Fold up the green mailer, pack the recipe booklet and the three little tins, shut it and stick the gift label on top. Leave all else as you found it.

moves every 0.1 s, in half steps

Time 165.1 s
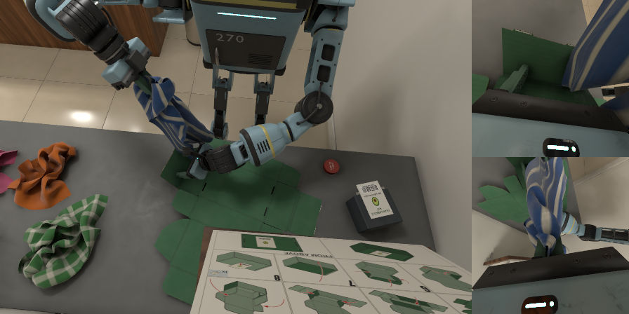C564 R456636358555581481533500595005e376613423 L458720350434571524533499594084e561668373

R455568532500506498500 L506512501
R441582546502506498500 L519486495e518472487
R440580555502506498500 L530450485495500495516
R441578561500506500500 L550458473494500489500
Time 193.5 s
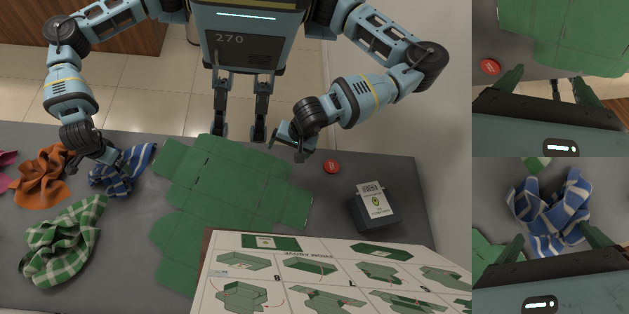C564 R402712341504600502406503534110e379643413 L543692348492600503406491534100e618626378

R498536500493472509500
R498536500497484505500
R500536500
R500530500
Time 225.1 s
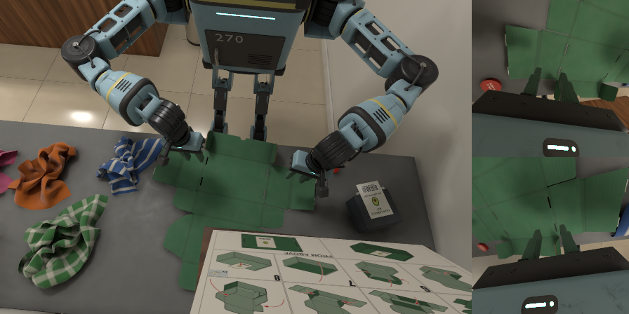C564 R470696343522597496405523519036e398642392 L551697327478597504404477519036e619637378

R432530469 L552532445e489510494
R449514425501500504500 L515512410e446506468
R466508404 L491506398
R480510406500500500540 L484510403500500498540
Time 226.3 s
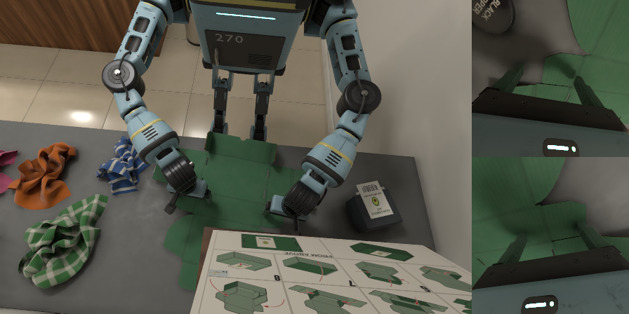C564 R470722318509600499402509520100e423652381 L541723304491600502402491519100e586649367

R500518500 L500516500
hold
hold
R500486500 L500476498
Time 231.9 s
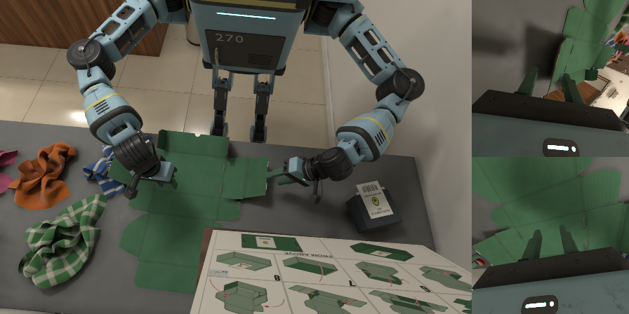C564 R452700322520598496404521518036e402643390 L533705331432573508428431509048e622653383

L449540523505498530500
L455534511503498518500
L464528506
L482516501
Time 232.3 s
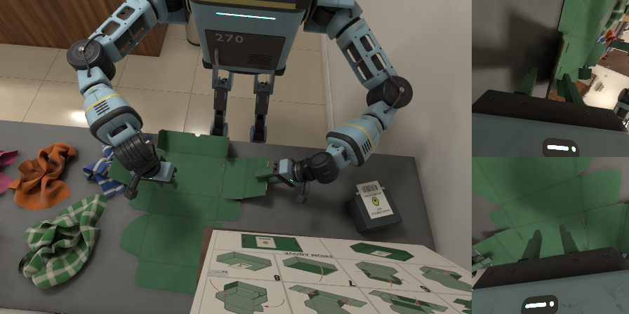C564 R452700322520598497404521518036e402643390 L524712333424564508436424507048e619662384

L494506501
hold
L500500500500500500460
L500500500500500500460
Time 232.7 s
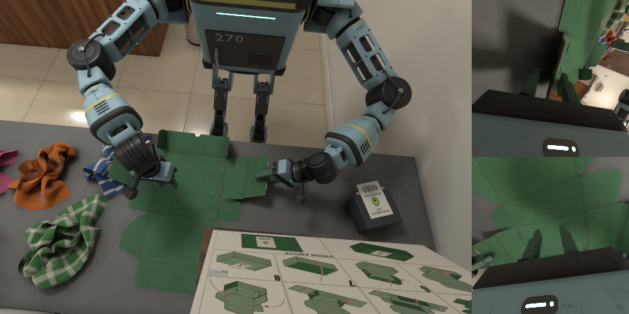C564 R452700322520598497404521518036e402643390 L524712333424565508436424507032e619662384

L500500500500500500461
hold
hold
hold
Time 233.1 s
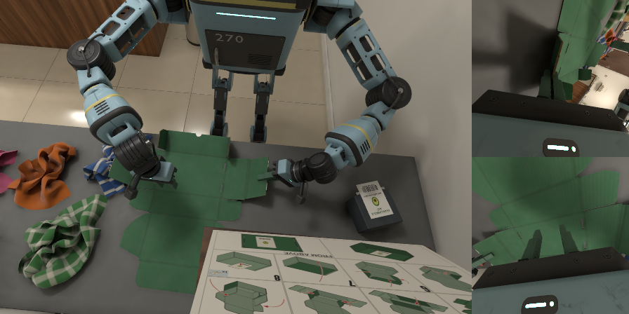C564 R452700322520598497404521518036e402643390 L524712333424564508436424507002e619662384

hold
hold
L514494500498500488500
L528488497496500478500
L540484495496502474500
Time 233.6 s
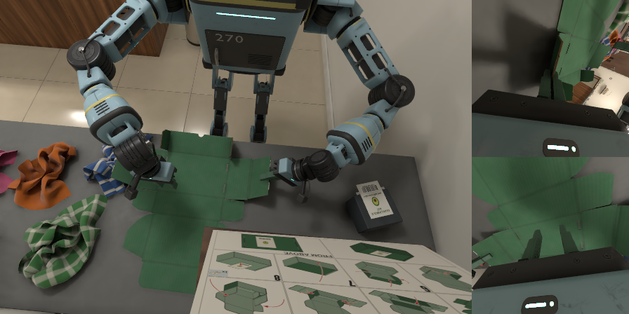C564 R452700322520598497404521518036e402643390 L527711333429570507430429507002e620659383

R498500502500500498512 L546488496495504472500
R490498516498500490500 L554488493495502472500e513456496
R481496534497500480500 L558488492495502472500
R475494543496498476500 L560486494495502472500
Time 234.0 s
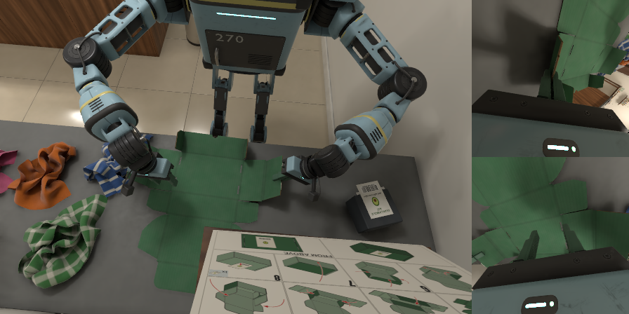C564 R451700325527596495405528517048e397644394 L538708332444582507418443510002e623651383

R475494545496498476500 L560488496495502472500
R479490542496500474500 L560490494496504474500
R478492540498500474500 L560492494496504474500
R474492541498498476500 L558494494497502484500
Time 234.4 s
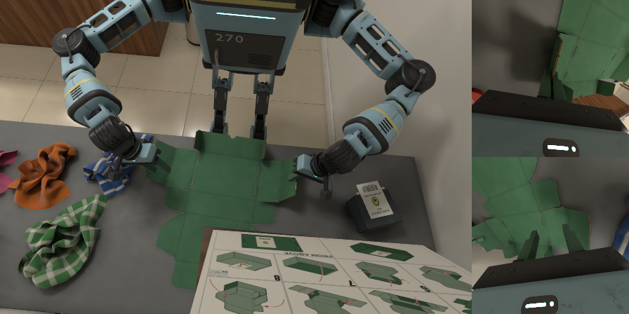C564 R445698334544589493412545515048e385647406 L551706331460592506409460513002e625645384

R475492543496498476500 L556498495499502494500
R477492542496500476500 L552500495
R478494540496500478500 L542500497e514492510
R486496525498500486500 L524500496
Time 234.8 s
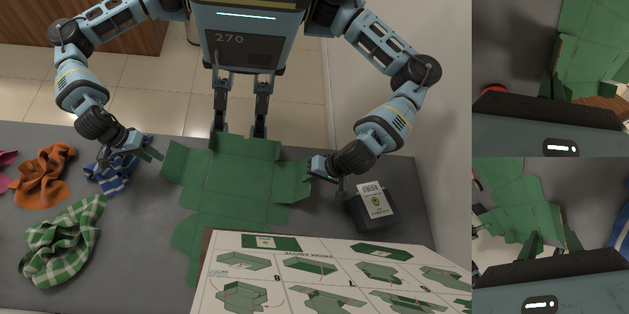C564 R440697343559580490421559513048e376649419 L561705330462592506409462515002e630644387

R495498509499500494500 L508502499500500498500
hold
hold
hold
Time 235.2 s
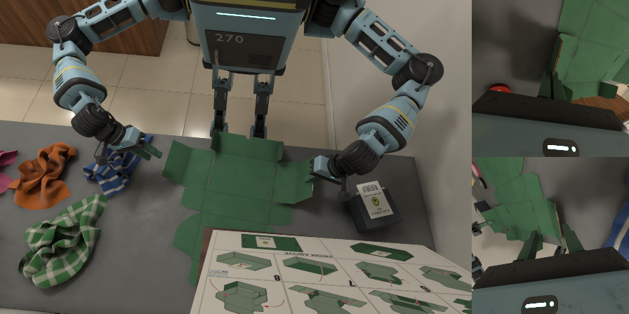C564 R439696344561579490422562513048e375649420 L562705330463593506409462515002e630644387

R514530512500500498510
R530558523499500494500e501518506
R542568523501500494500
R547560513499500494500
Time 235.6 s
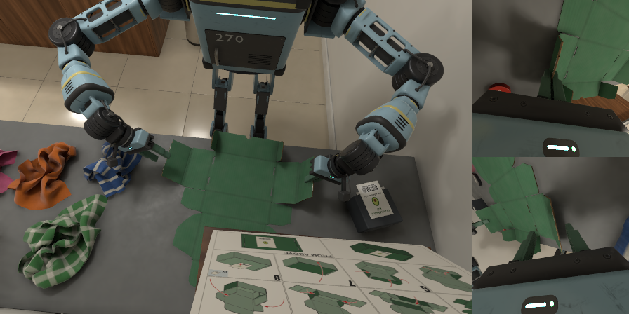C564 R445706348563577490424564513058e376652421 L562705330463593505408463515002e630644387

R547550502499500494500
R540536497499500494472
R524518496
R510502498
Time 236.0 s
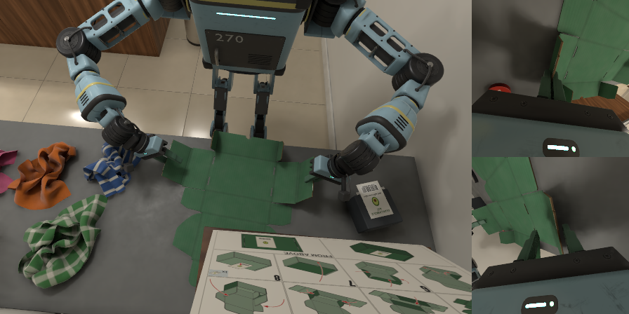C564 R453714348566574490427567512040e379658419 L562705330463593506408462515002e630644387

hold
hold
hold
R500500500500500500470
hold
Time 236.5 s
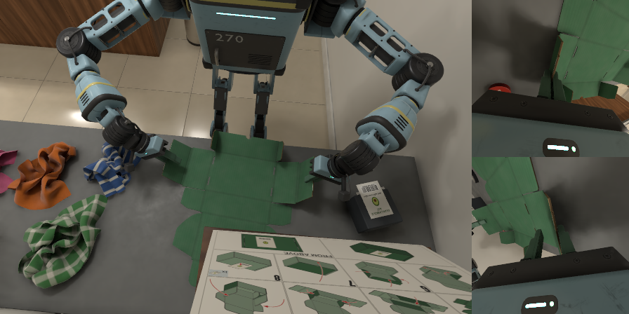C564 R453713348566574490427567512030e379657419 L562705330463593505408463515002e630644387

hold
hold
hold
hold
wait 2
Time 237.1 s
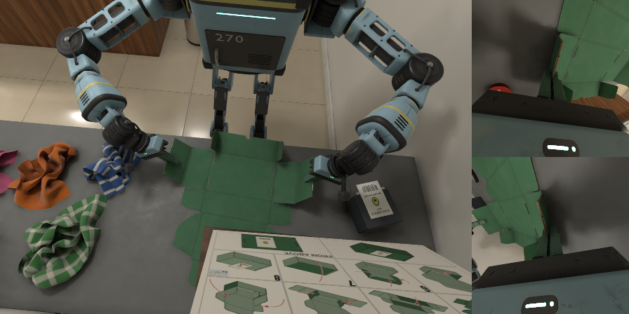C564 R453713348566574490427567512002e379657419 L562705330463593506408462515002e630644387

R506488499502500514500 L498500500
R512474496505500528500 L498498500
R519462495506500534500 L496494499500500498500
R523460494506500534500 L494490499499502496500
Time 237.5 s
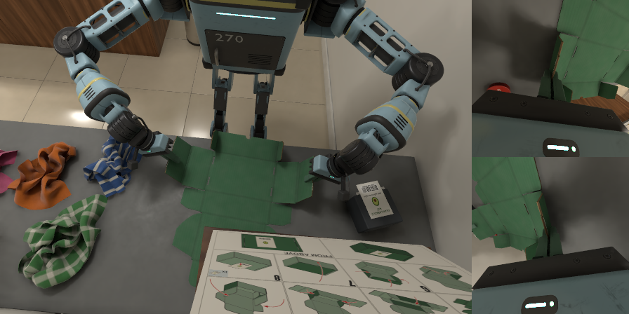C564 R455709347553585492416553514002e381653413 L562705330464593505408463515002e630643387

R529454493506500536500 L484480503498500488500
R535452492506500536500e544456434 L474472504497500480500
R545452492506500536500 L463464506496502476500
R553454491506500536500 L457464507496502474500
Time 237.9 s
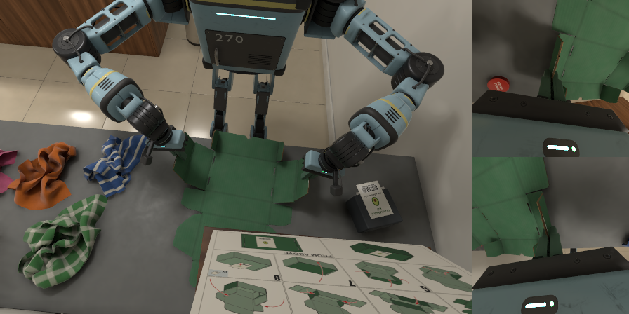C564 R462699346528596496405528516002e390644400 L557699331476597503404476515002e626639383

R561460488506500534500 L449464509496502476500
R567466487505500532500 L443470510496500476500
R567476489505500530500 L441478510497500480500e439472463
R567484489505500528500 L442484508497502482500
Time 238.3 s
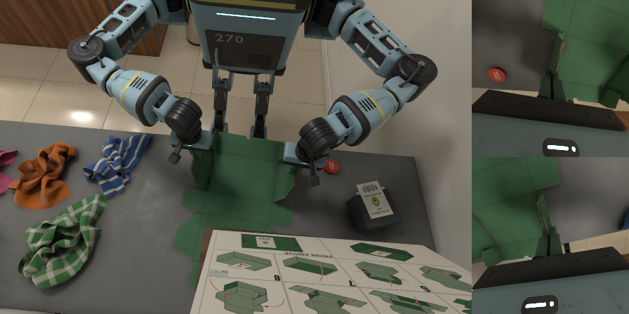C564 R475692344503600500401503516002e409637385 L546692333494600500401494515002e614633375

R567494489504500524500 L444492507498502486500
R560500492504500522500 L449496509499502492500
R536500496 L468498505499500496500
R508500499500500500500 L494500501500500502500
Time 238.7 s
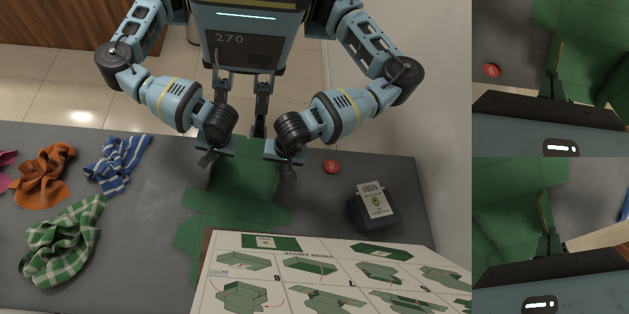C564 R487692342487599503402487516002e427634378 L537691334503600499401503516002e604631370

R466500504497500482500 L524500496502500510500
R433502511495500468500 L550504494503500518500
R419510513494500463500 L565512491505500528500
R421520513494500463500 L567522491506500534500
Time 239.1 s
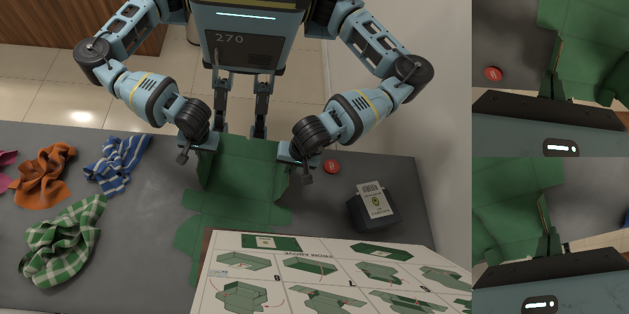C564 R476692344506600499401506516002e408637386 L545692332491600501402491516002e615634375

R429530512496502462500 L565530491506500536500e575530550
R441534512496502466540 L556532493506500534540e558526545
R465524508497502480540 L532522497504500522540
R488508502499502492540 L510508496501500508540
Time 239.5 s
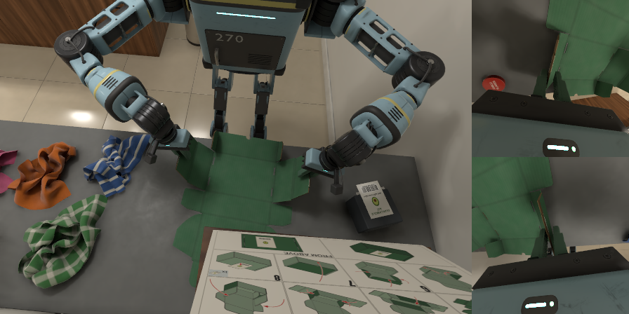C564 R463698346528596495405529515020e390644400 L557697331468595505407468515022e627640385

R500500498502500500528
L500500500
R500500500500500500500
R497500494 L501498492
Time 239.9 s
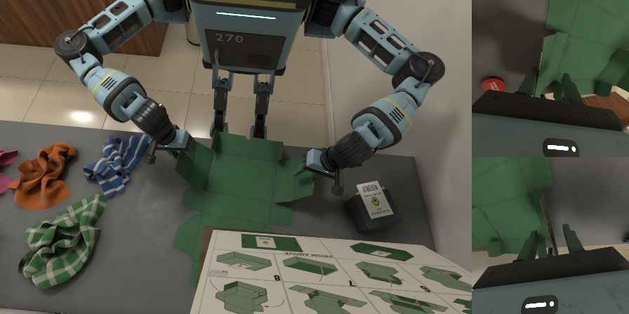C564 R463698346529596496406529515048e390644400 L557698331468595505407467515047e627640385

R485502458 L501498455
R472502417 L500500413
R471508399 L494508393
R484514401500500502540 L485514399500500498540
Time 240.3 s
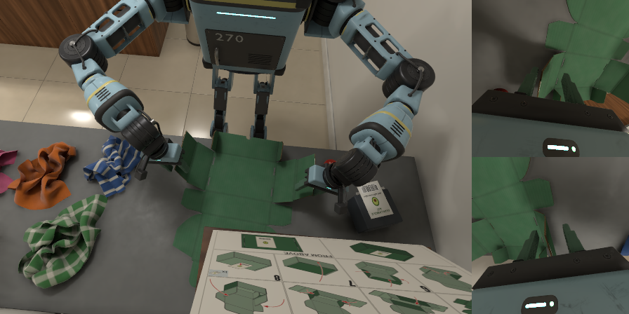C564 R459699332529596496406529515048e396645395 L556698316468594505407467515047e617641377

R520528426501500508540e570500448 L457528436498500490540e413504454
R557542454500500514540 L431546475497500482540e419506463
R566564473501500518528 L430568495494500479536e427516474
R552578483501500520500 L447580499494500479500e434524483
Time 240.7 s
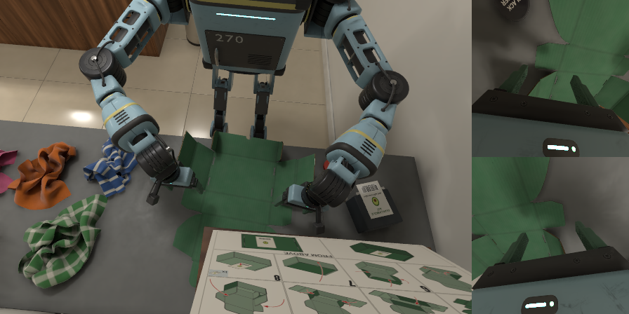C564 R467708320521598497404521516100e412647385 L545707307478597504404477516093e599643369

R527580493503500520500 L474580500496500478500
R507570503503500518500 L494572503496500478500
R498544502500500512500 L502546502496500487500
R498530502 L500532502
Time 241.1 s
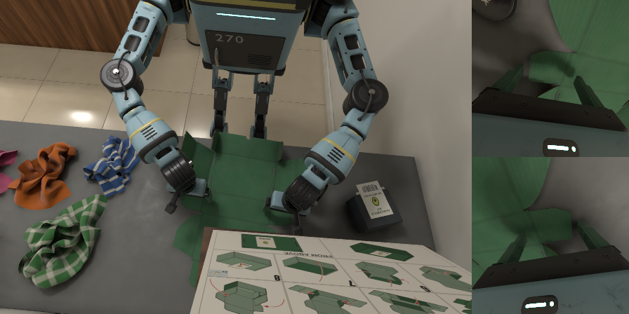C564 R470722319509600499402509516100e423652381 L542722308492600501402491516100e591649368

R500516500 L500516500
hold
R500512502
hold
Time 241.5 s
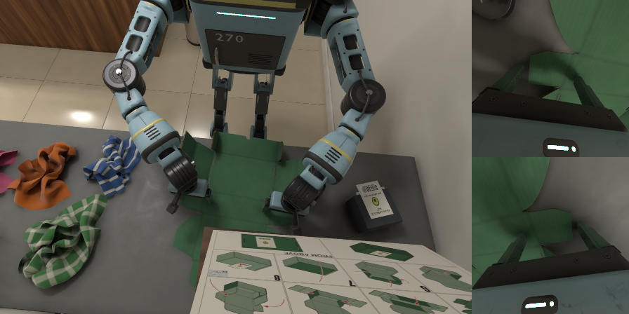C564 R470723319507600499402507516100e424652381 L542723308492600501402492516100e590649368

R502510502
R512510500 L490504500
R522506496 L480502501
R528506497501500494500 L474502502
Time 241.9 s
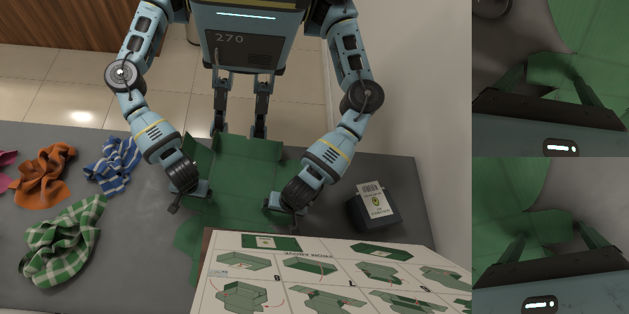C564 R471723319505600499402506517101e425652381 L540724308493600501402493516100e589650367

R528504497 L480500501
R522504498
R520502499 L490498502
R520492499 L490490502
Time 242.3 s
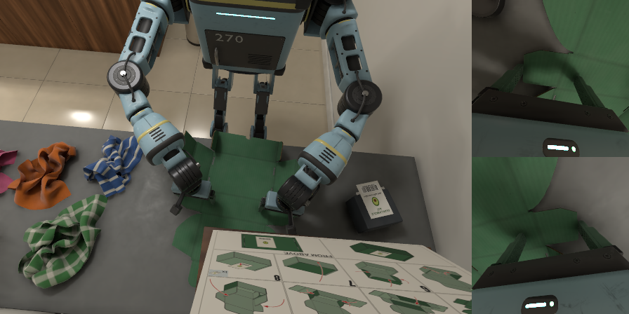C564 R472723318505600500402505517103e427652380 L539724308493600501402493516102e588650367

R520482499 L488480502
R520468499 L482468503
R522464498 L477462506
R520474499 L479474506
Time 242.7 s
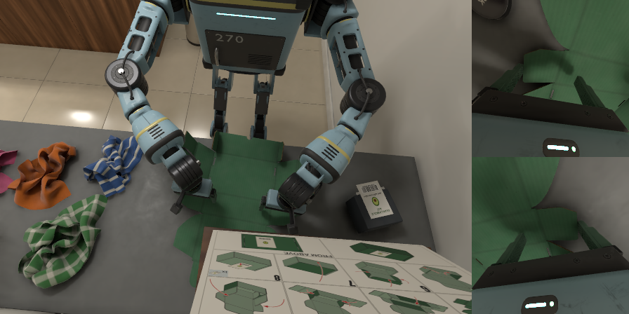C564 R474718318506600499402506517102e426650380 L538718308494600501401494516102e589647367

L483492505
hold
hold
R528482497 L476484504
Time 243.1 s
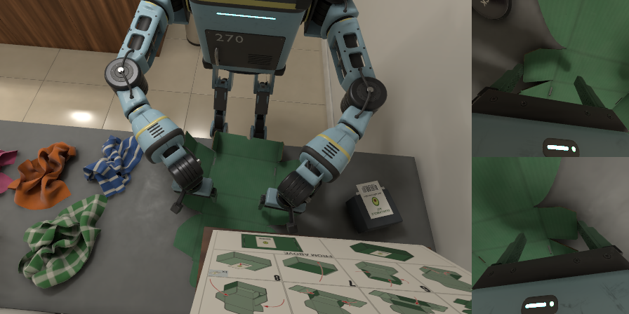C564 R474717318506600500402506517102e426649380 L538717308494600500401494516102e589646367

R540464495499500494476 L468468505501502506476e491480495
R542458495 L464462506501502506500
R534474496499500492460 L470474505501502508461
R521492494497500484473 L478492504503500516500
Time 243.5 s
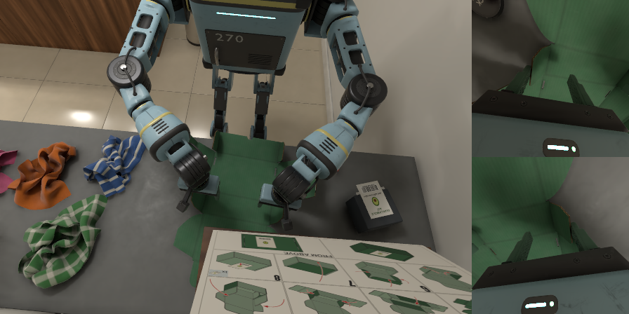C564 R480710317508600499402508517068e430646379 L533710309492600501402492517065e587642366

R522506496496500476476 L480506503504500524479
R526508496495500472500 L475508506507500527500
R534500494495500470494 L466498506505500530494
R539504493495500472500 L461504507505500528500
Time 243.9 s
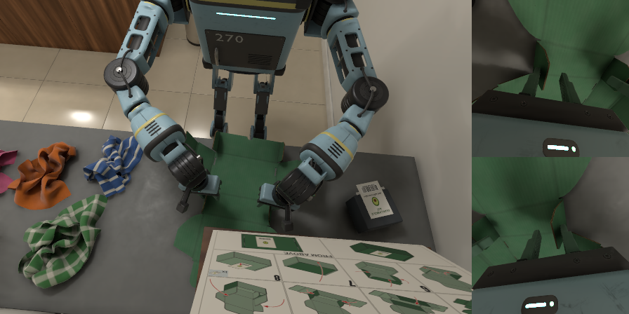C564 R486710316527596496405527516038e426650380 L527710310474596504405473516038e590647367

R542518495496500476500 L459518507504500524500
R538530496496500478500 L463530506504500522500
R530536495497500480500 L470536505503500520500
R520536497498500486500 L480536503502500514500
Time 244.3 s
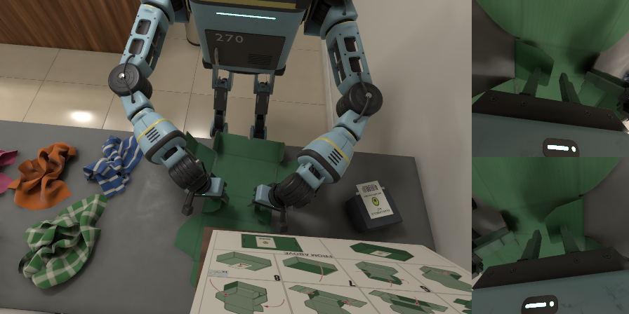C564 R494715315542591493411542515038e427656381 L519716311458591507411458515038e588653368

R512530498 L486530502
R506518499500500498500 L494518501500500502500
R502506502500500500500 L500504500500500500500
R490484504502500512500 L512482498498500488500e503472493
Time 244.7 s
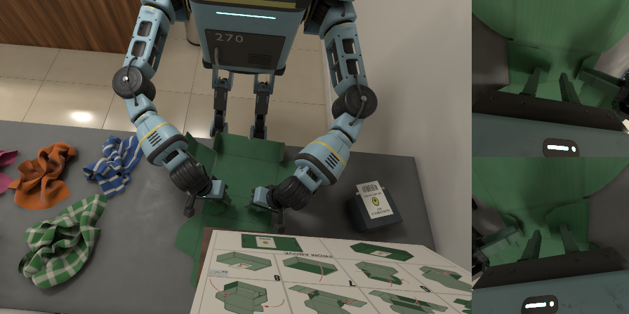C564 R495718315544589493412545515038e428658382 L518719311456589507412455515038e587656369

R474462504504500526500 L528458495496500474500e506450487
R454452506505500532500 L545450492495500468500e506446489
R445468511507500531500 L554470495496500466500
R452484506505500532500 L545484492495500468500
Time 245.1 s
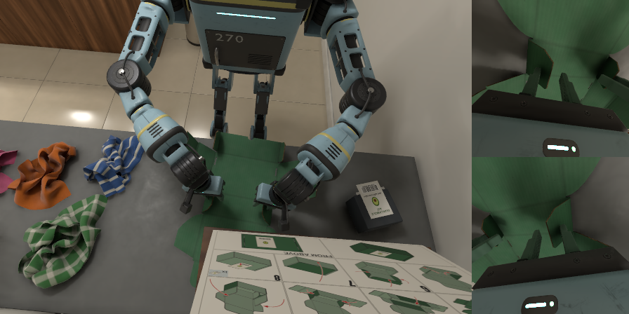C564 R487711316525597496405525516038e427650380 L526711310476597504404475516038e588646367

R468502505505500532486 L533502492497500470486
R474526514505498532500 L529528491505500467500
R473538521505500528500 L529544489513502467500
R480532515503500518500 L517534495511502480500
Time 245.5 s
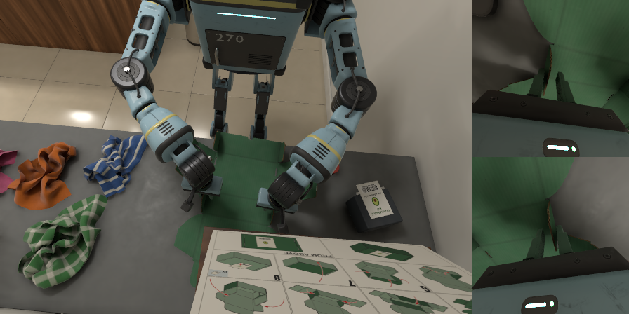C564 R481715319503600500401503517024e431648379 L533716308499600507401497516024e579646366

L508512499
hold
R502500502500500500492 L502500500500500500476
hold
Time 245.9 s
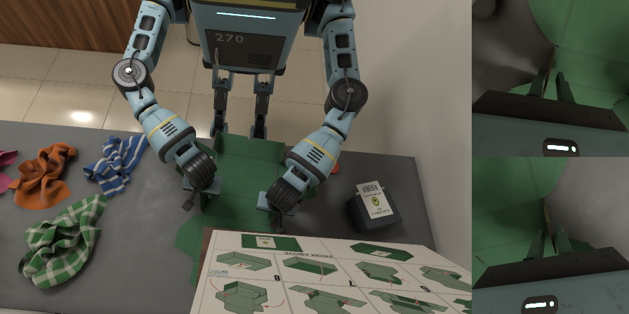C564 R480716320500600500401500517024e432648378 L534717308502600508401500517019e576646366

hold
hold
hold
hold
R501496504502502500500 L501498504486500502500
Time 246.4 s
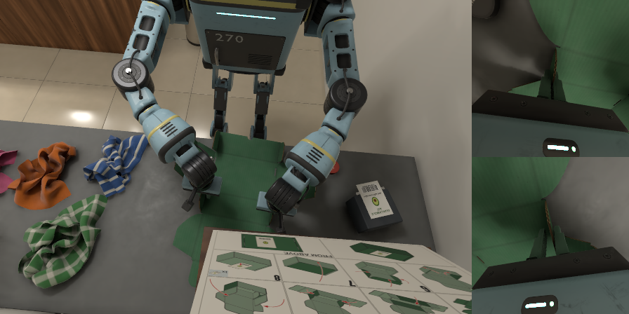C564 R479716320500600500401500517016e432648379 L534717308502600509401500517002e576646366

R501494508 L501494508470500505500
R504492510502502500500 L504492512464500506500e588476508
R504494512 L504492512463500508500e577476512
R502494512502500500500 L502492512461500509500
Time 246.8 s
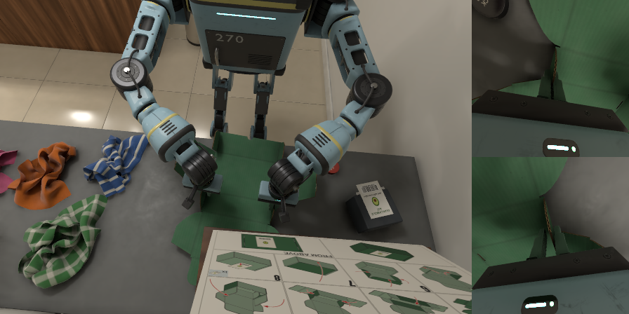C564 R480715322500600501402500518016e430648379 L534715310498599485401500516002e592642367

R500494512 L502492512461500509500
R502498514502500500500 L500496514461502507500
R502498512502500500500 L500494514461502507500
R504496512502500500500 L502496514461500507500
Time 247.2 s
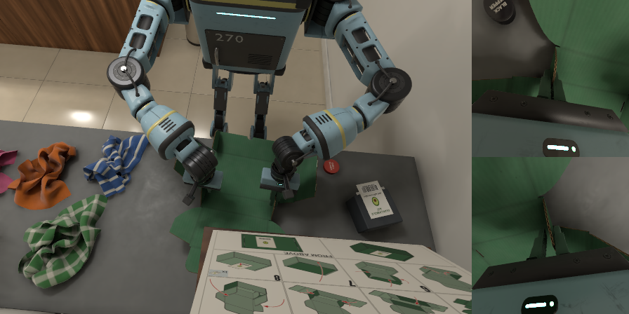C564 R480714325500600503402500518016e429647379 L535714313493590458401500517002e604641371

R502498512502500500500 L502496514461500509500
R502500510502500500500 L500498510471500507500
L501500504486500502500
hold
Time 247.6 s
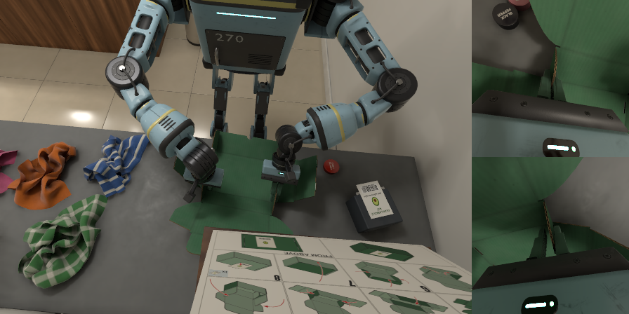C564 R481714327501600504402500518016e428647379 L535713315489580441401499517002e609644373

R500500500500500500484
hold
hold
hold
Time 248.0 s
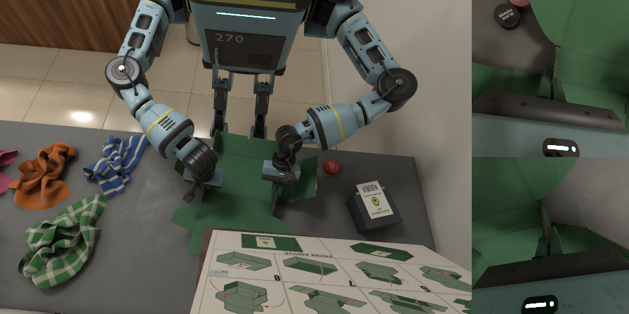C564 R480714327500600504402499518003e428647379 L535713315490580441401500516002e609644373

L498500498498502502524
hold
L500500500498500500500
L500500500
